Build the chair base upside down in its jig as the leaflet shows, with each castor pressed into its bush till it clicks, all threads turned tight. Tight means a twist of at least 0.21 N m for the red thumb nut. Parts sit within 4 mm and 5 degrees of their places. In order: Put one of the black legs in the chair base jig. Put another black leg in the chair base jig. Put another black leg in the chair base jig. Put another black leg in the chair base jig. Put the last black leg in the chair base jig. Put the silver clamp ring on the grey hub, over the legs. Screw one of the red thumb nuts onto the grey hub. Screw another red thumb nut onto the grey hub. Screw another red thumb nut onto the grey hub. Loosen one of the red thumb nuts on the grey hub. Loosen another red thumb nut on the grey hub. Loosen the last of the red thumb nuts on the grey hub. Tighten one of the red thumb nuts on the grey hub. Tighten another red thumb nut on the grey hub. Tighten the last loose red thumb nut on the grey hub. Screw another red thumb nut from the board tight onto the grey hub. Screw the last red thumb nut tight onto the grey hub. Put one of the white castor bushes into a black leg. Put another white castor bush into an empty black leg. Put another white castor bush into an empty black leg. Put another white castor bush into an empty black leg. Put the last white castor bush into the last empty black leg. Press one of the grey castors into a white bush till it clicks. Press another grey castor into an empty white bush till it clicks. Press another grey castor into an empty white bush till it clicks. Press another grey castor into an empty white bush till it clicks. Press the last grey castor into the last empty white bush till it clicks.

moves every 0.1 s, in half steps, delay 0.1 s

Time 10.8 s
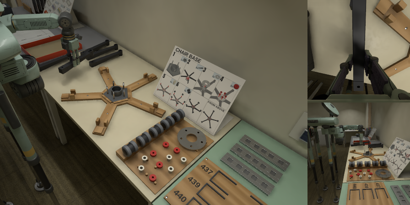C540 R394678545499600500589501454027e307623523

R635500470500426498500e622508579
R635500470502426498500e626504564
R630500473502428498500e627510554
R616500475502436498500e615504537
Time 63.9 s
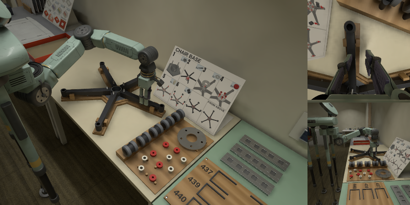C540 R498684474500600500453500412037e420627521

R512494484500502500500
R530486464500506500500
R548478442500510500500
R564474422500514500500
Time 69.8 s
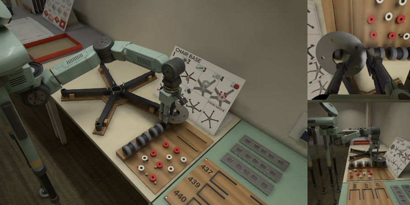C540 R519675439501600500427500432041e449626490

R390500589
R390500589
R390498589
R393498587
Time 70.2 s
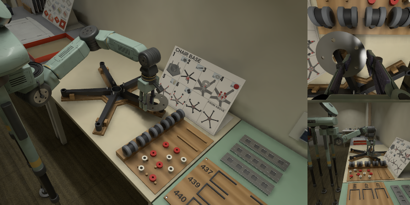C540 R496675457501600499427500432041e429624513

R391498589
R389498587
R391498587
R393500587
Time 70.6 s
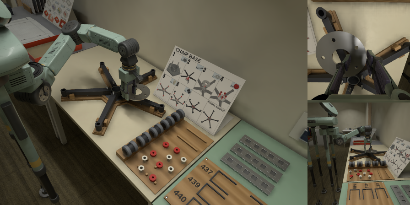C540 R474675475500600499427500432041e405625527

R395500587
R399500582
R421512564
R445524545
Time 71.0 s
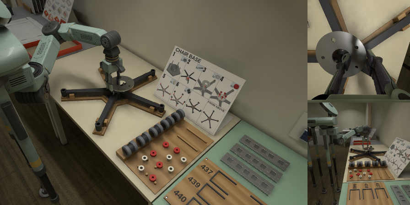C540 R453675492500600499427500432041e377629534

R471532524
R489528509
R498518500
R500506500
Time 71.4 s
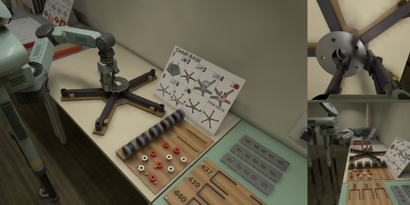C540 R448682496499600499427499432041e368634535

hold
R500496500502500498500
hold
hold
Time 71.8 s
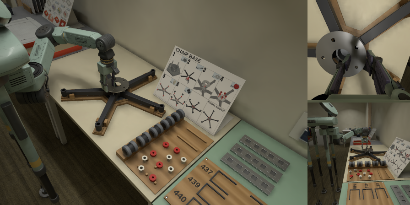C540 R448682496499600500427499432041e367635535

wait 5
R500500500
hold
hold
hold
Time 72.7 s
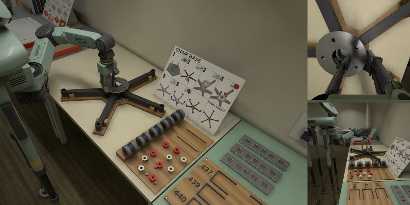C540 R448682496500600500427500432041e367635535

R500498500
R500500500502498500500
R500506500
R500512500
R500512500500500500500
R500508500
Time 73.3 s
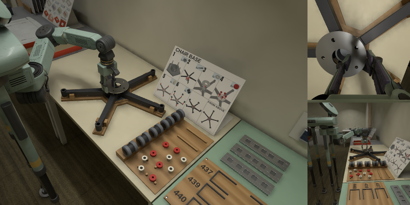C540 R448684496499600500428500431041e368635535

hold
R500500500
hold
hold
R500504500
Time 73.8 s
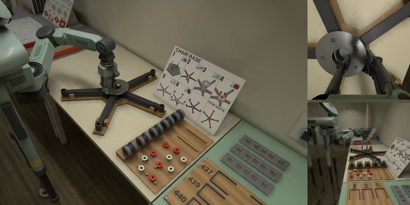C540 R448685496499600500428499431041e368636535

R500510500
R500512500
R500510500
R500506500
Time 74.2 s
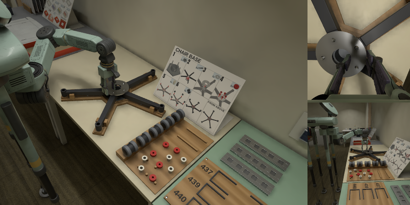C540 R448687496499600500428499431041e368637535

hold
hold
R500502500500500500510
R500502500500500500508
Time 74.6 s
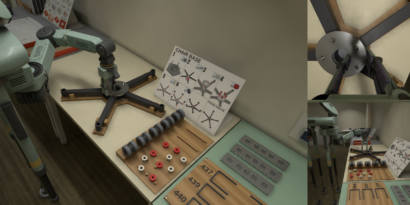C540 R448688496499600500428500431041e368637536

hold
hold
hold
hold
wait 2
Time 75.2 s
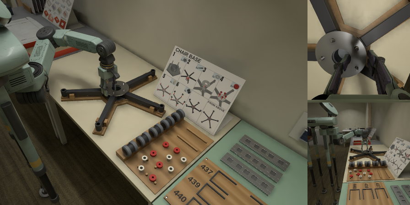C540 R448689496499600500428500431050e368637536

R498488500
R500476500500500500486
R502456498
R509444491500498500500
R525454473500494500500
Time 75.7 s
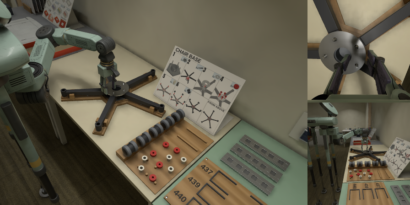C540 R448684496499600500428500431046e368635535

R545476451500490502500
R566492428500486500500
R578498412500482500500
R586498406500480500500
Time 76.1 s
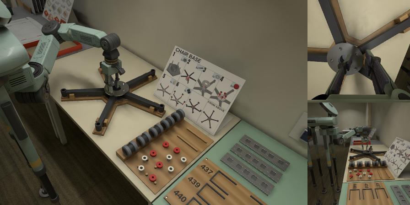C540 R456677487499600500432500426036e380628533

R589500403500478498500e626474461
R588500405500480498500e628508461
R589500401498480498500e629518453
R591502401498480498500e620506440
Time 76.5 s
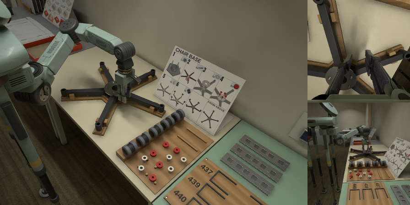C540 R474677468499600501444500417036e406623526

R589500401500478498500e607490429
R587500403500478498500
R589500403500480498500
R591500403500480496500
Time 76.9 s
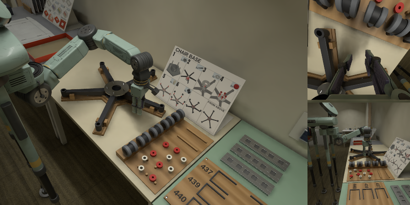C540 R492677447498600500457499410036e430623512

R589500403500480496500
R588500405500480498500
R582502412500480498500
R566510428500484496500
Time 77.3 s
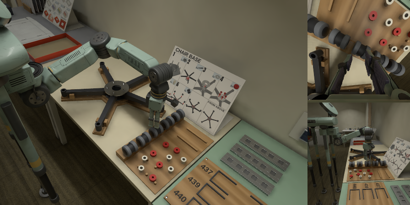C540 R508677430499600500468499405036e447623491

R547522450500490496500
R528544477500494498500
R511560493
R502556502
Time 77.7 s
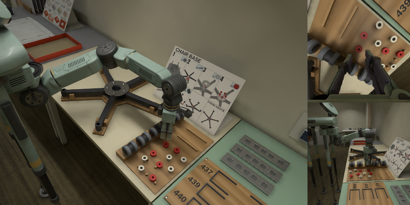C540 R520680416499600500478500403036e455626478

R500534502
R500516500
hold
hold
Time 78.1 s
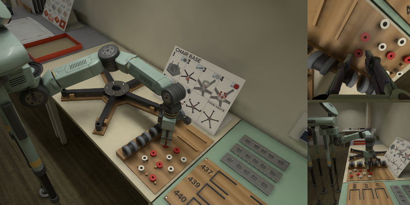C540 R521690416499600500478500402036e456630479

hold
hold
R500506502
R500516502
R500532502
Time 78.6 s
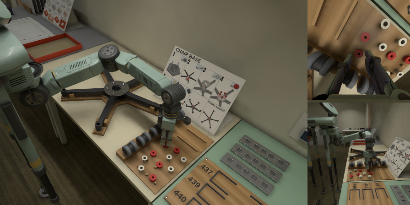C540 R521690416500600500478500402036e456630479

R500542500
R500538500
R500526500
hold
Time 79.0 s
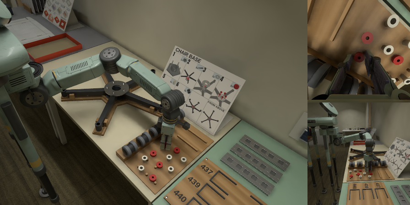C540 R521698416499600500478500402036e457634480

R500504500
hold
R500500500500500498489
hold
hold
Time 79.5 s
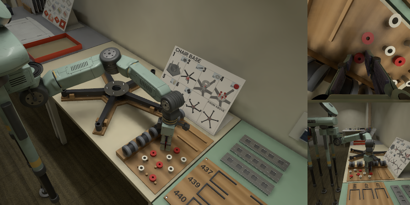C540 R521699416500600500478500402034e457634480

hold
hold
hold
R500490500500500500497
R500474500
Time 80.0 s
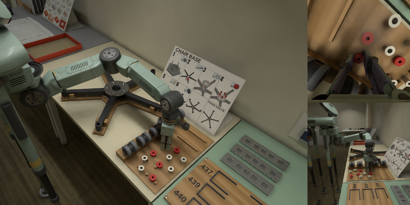C540 R521699416500600500478500402027e457634480

R500442500
R500416502
R495406509500492502500
R488418519502482502500
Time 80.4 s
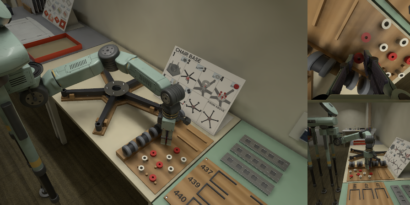C540 R521691416500600500478500402027e456629480

R473448547500460500500
R458474575500438500500e458486573
R445494601500418500500e445500599
R438500612500408502500e436508604
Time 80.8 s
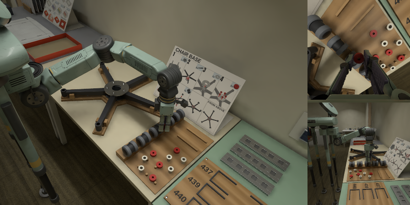C540 R516676426501600500505500400027e449622487

R431502621500400502500e424508605
R430504623500396502500e411498597
R430504623500396502500e406500589
R430504625500396502500e403508584
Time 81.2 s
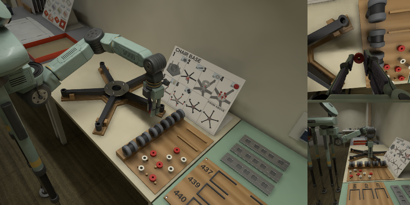C540 R503676449501600500566499425027e434623508

R434506622498400502500e398504572
R432506623498398502500e390490559
R430506623500396502500e392508555
R433506618500400502500e397516546
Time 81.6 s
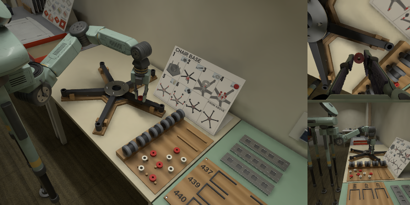C540 R488677474501600500599499489027e412623523

R433508620500400502500e391508537
R433504616500404502500e396492522
R441502601500414502500
R453502584500430502500
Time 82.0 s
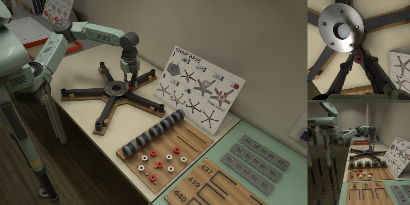C540 R476678495501600500587500549027e390624531

R472502552500456502500
R485502528502476502500
R495500509
hold
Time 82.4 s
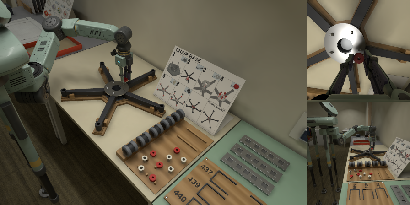C540 R468678511500600500557500582027e380622531

R500500500
hold
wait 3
R493500505500494500500
R487504510500490500500
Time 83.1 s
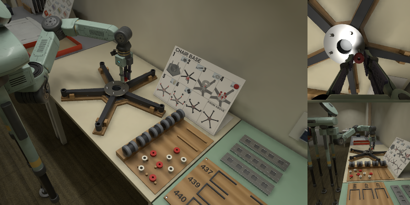C540 R467678511500600500557500582027e380622531

R487512508500490498500
R493520505
R496524502498498500500
R498524502
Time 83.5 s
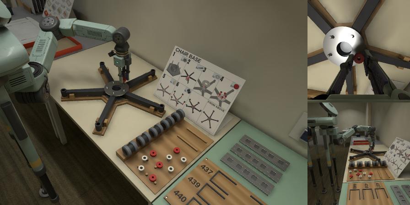C540 R465681512501600500552499586027e377622531

R500522500
R502516498
hold
R500502500
